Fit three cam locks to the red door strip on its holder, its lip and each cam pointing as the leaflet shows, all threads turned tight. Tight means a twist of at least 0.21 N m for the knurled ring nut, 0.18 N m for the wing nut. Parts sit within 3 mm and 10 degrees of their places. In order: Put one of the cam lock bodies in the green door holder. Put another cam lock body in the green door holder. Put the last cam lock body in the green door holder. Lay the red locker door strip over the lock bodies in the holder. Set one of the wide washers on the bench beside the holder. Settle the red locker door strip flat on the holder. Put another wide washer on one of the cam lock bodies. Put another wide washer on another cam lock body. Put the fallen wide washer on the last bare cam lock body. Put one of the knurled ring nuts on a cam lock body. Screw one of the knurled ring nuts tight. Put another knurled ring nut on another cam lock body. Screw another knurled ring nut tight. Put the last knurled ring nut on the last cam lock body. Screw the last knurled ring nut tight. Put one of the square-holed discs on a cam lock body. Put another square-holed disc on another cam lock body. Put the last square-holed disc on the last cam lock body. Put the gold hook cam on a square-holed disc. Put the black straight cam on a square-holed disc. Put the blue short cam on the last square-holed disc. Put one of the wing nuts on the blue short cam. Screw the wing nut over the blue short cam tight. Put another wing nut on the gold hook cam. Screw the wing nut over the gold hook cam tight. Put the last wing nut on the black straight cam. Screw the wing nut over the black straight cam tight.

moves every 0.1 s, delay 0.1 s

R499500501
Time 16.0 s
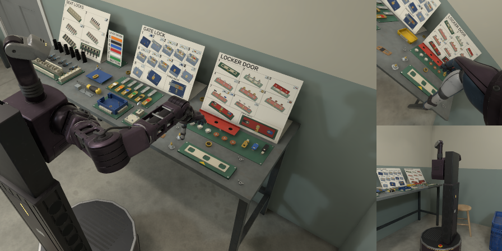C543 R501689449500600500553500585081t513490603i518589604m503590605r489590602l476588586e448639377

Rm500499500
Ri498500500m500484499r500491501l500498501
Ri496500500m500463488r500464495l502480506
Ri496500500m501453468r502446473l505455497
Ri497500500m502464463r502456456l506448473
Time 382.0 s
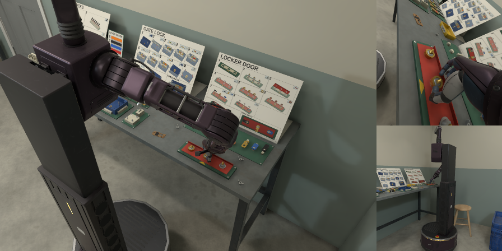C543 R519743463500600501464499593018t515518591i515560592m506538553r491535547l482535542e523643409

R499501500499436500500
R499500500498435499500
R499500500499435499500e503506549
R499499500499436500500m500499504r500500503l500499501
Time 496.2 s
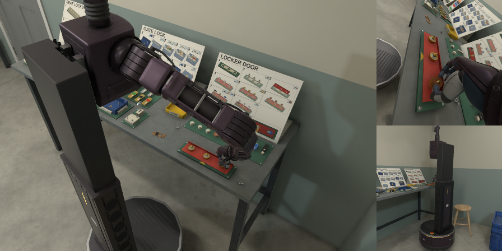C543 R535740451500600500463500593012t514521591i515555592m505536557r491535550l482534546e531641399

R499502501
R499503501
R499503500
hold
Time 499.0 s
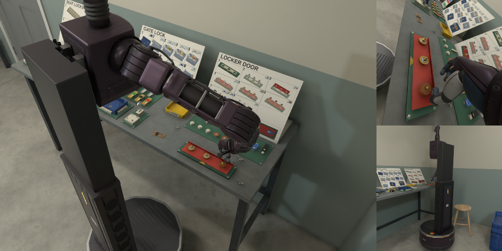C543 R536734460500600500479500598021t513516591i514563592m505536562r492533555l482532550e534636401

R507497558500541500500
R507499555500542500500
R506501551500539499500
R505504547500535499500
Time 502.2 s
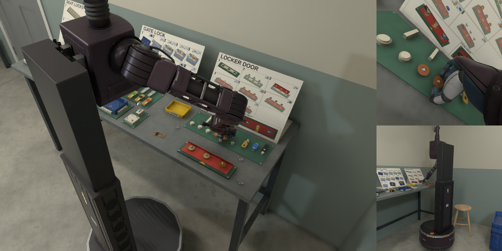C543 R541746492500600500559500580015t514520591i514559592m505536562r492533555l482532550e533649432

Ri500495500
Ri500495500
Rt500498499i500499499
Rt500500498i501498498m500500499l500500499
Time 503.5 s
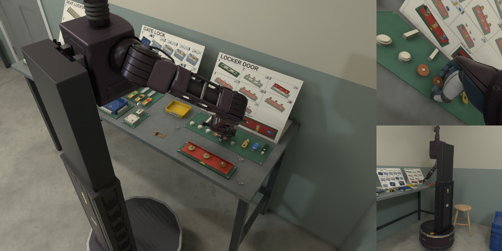C543 R541746492500600500559500580012t514521591i514556592m505536557r492534551l482533546e533649432

R498483499500497499500m500501499
R497475497500491499500r500501498e512478492
R494473493500481500500l500500499
R490478488499470500500t499503498i501495498m500500499
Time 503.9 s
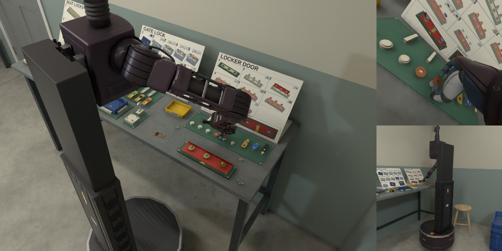C543 R541739491501600500553499585013t515521591i515555592m505537556r492535550l482534545e537641429

R487486484499462500500l500500499
R486492482500457500500m500500498
R486496482500457501500r500500499
R487498483500457501500
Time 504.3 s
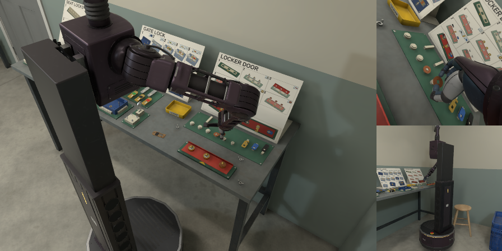C543 R536733485501600500503500600013t514521591i515555592m505537555r492535549l482534544e539636422

R488499484500457500500
R488500484500457500500
R488500485499457500500
R488500485499457500500
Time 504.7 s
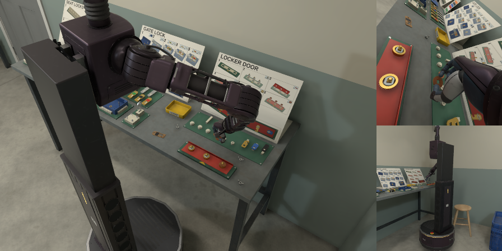C543 R532733479501600501447499585013t514521591i515555592m505537554r492535548l482534544e539636422

R488500485499457500500
R487500484499457500500
R487500484499457500500
R486500484500457500500
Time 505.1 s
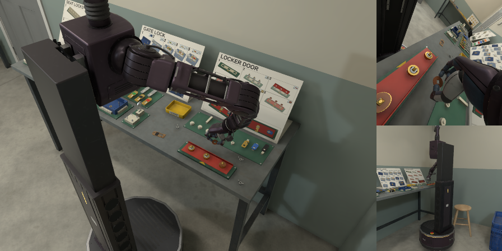C543 R527733472500600501409500541013t514521591i515555592m505537554r492535548l482534544e539636429

R486500483500459500500e498504512
R486501483499462500500e497505507
R487503484499467500500e498504510
R488506486499474500500e498504509
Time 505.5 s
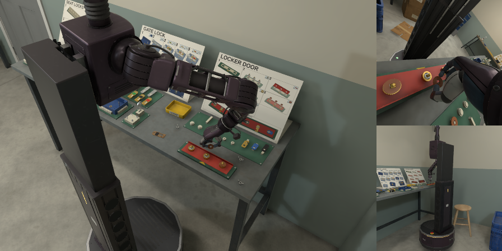C543 R522734465500600501401500488013t514521591i515555592m505537554r492535548l482534544e538637433

R492507490499482500500e497506505
R495509495e495510500
R497507498500498500500e496509499
R499504500
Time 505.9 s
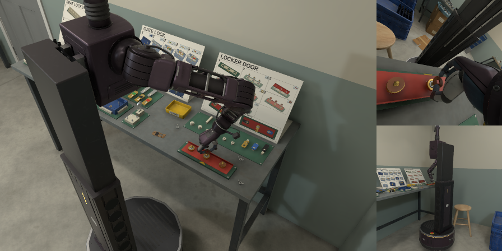C543 R519737462499600500406500467013t514521591i515555592m505537554r492535548l482534544e537640434

R499501500
hold
hold
hold
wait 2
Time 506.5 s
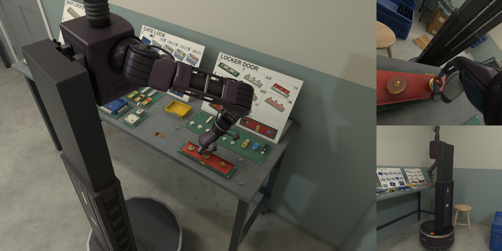C543 R519738462499600501405500467013t514521591i515556592m505537554r492535548l482534544e537641434

R499500500
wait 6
R498500501500496500500
R498500502499489499500
R498501502499488499500
R499501502500493499500
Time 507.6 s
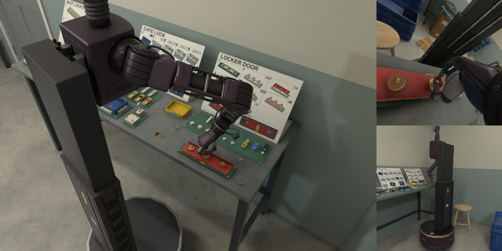C543 R519738462500600500410500457013t514521591i515556592m505537554r492535548l482534544e536641437

R499502501
R499503500
R499504500
R499505500
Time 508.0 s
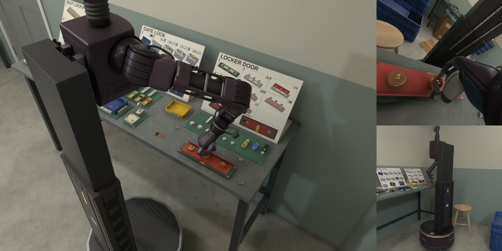C543 R519739462500600500410500456013t514521591i515556592m505537554r492535548l482534544e536642437

R498504500
R499503500
R499502500
R499502500
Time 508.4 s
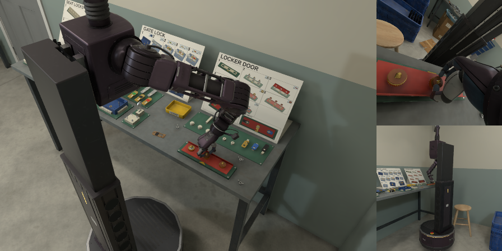C543 R519741462500600500410500456013t514521591i515556592m505537554r492535548l482534544e535643438

R499503500
R499503500
R499502500
hold
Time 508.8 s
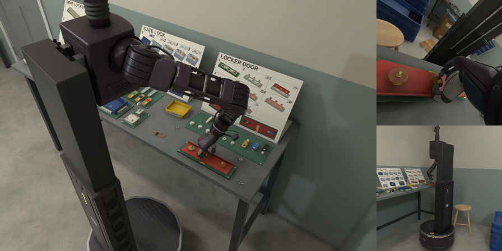C543 R519742462500600500410500456013t514521591i515556592m505537554r492535548l482534544e535644438

hold
Rt500502499i501496498
Rt500501500i500498500
Rt500499500i500501500
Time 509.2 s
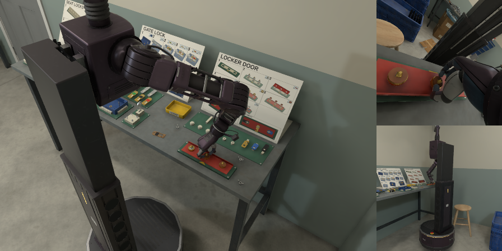C543 R519742462500600500410500456013t514521591i515555592m505537554r492535548l482534544e535644438

Rt499496500i499504500
Rt499494500i499506500
Rt499496500i499506500m500499504r500500502l500500501
Rm500499506r500500503
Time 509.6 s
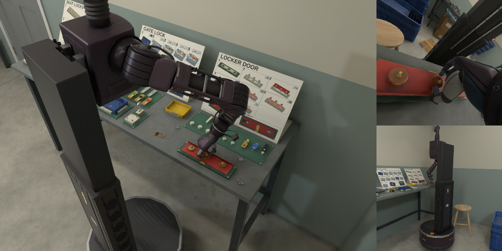C543 R519742462500600500410500456020t513516591i514561592m505537555r492535549l482534544e535644438

Ri500502499m500499506r500499503l501499505
Rt500500499m500500504r500500502
R499499501m500500503r500500502l500499503
R499497501r500500502l500500502
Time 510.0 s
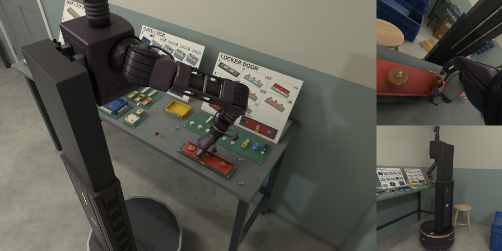C543 R519742462500600500410500456021t513516590i514563591m505536561r492535552l482533549e535644438

R499493501
R499488501500501500500r500500502
R502483508500506500500
R505480516500514500500
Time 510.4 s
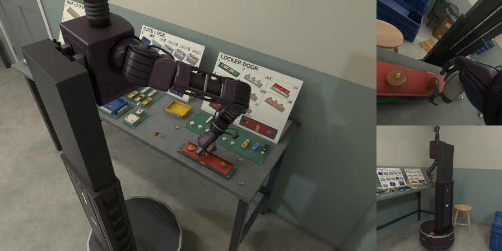C543 R519738463500600500409500459021t513516590i514563591m505536562r492535554l482533550e536641437

R507485524500525500500r500499501
R509491528500534500500
R509497528500539500500
R509499528500541500500
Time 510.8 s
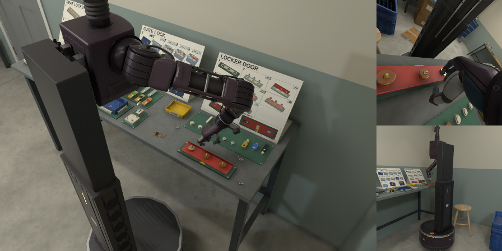C543 R523733474500600500400500499021t513516590i514563591m505536562r492534555l482533550e537640435

R508500526500542500500
R507500525500541500500
R507499525501541500500
R508499525501541500500
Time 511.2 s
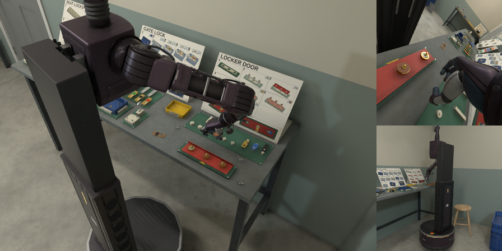C543 R526733484500600499415500553021t513516590i514563591m505536562r492534555l482533550e537641431

R508500525501541500500
R507501526501541500500
R507504526501538499500
R506507524500533499500
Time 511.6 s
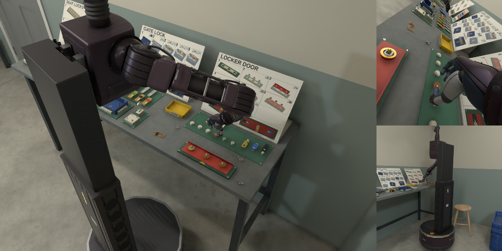C543 R530734494499600500456500590021t513516590i514563591m505536562r492534555l482533550e537640431

R504513518500527499500
R502517510500521500500
R500516504501512500500
R499511501
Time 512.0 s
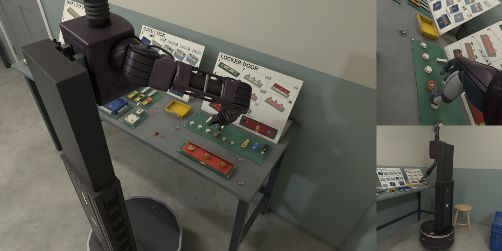C543 R532740499499600500485500599021t513516590i514563591m505536562r492534555l482533550e535643436

R499506500500500499500
hold
hold
hold
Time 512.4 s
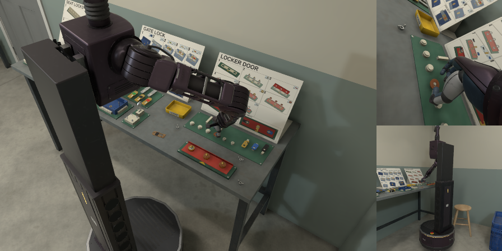C543 R532742499499600500485500599021t513516590i514563591m505536562r492534555l482533550e534645436

hold
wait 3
R500502500
R501505500
R500508500500501500500
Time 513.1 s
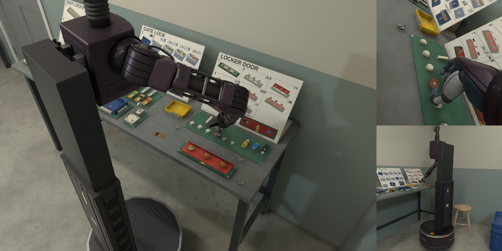C543 R532743499500600500485500599021t513516590i514563591m505536562r492534555l482533550e534646436

R500510501
R499509500
R499505500
R499502500501500499500
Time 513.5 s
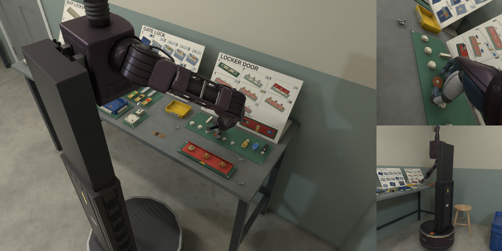C543 R532746499499600500486500599021t513516590i514563591m505536562r492534555l482533550e531650436

hold
hold
hold
Rt501505500i500495500
hold
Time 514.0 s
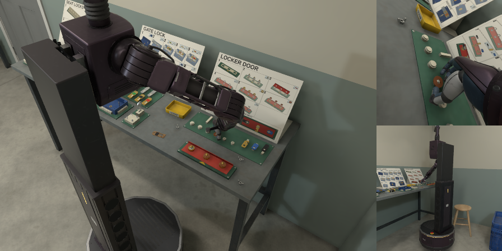C543 R532746499500600501485499599018t514518590i514560591m505536562r492534555l482533550e531650436

Ri500495500
Ri500495500
Rt500501500i500495500
Rt500502500i501495500
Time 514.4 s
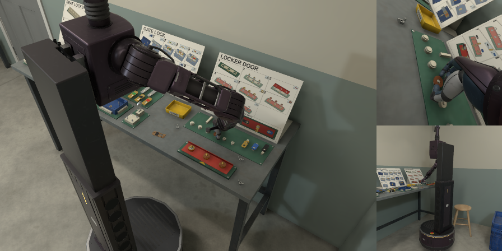C543 R532746499500600501485499599013t514521590i514556592m505536562r492534555l482533550e531650436

Rt500499500i500499500
Rt500503499i501497498m500500498r500500498l500500498
Rm500500497
Rt501505498i501495498r500500497
Rt500504499m500500497l501500498
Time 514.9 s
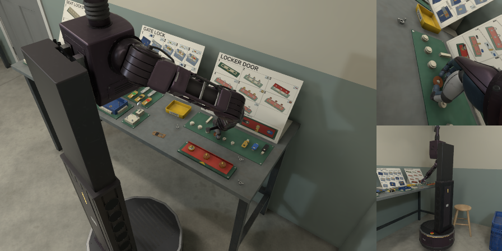C543 R533746499500600501485499599012t514521590i515556591m505536560r492534553l482533548e531650436

Rm500500497r500500498
Rr500500498l500500498
Rm500500497r500500498l500500498
R499497501
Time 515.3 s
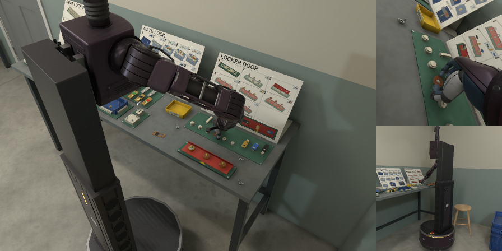C543 R532746499500600501485499599012t514521591i515556592m505536557r492534551l482533546e531650436

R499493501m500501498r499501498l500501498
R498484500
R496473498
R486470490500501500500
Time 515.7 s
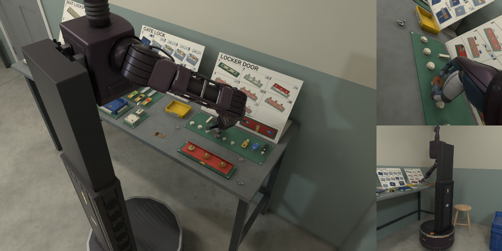C543 R532742499500600501485499599012t514521591i515555592m505537555r491534549l482534544e535643436

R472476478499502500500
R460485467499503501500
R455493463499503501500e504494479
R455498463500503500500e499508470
